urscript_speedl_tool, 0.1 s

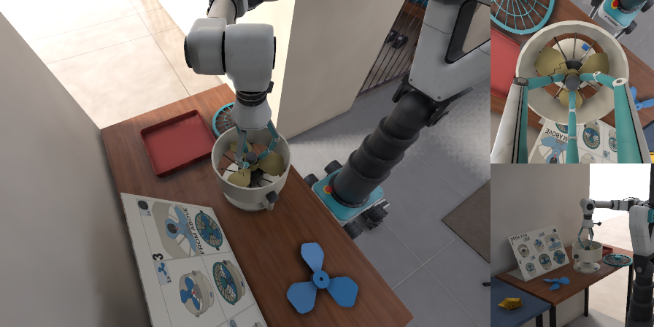R 8 497 339, 0 100 0, 53 -1 -85, 37, tips 0 -26 200, 21 12 200, -22 13 200. Camera 1414, -1 84 54, 100 2 0

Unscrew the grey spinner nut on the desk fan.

speedl(in_tool([0.000, 0.000, 0.000, 0.00, 0.00, 0.00]), a=5)
rq_move(205)
set_thumb([0.000, 0.030, 0.000])
set_index([-0.026, -0.011, 0.000])
set_middle([0.026, -0.015, 0.000])
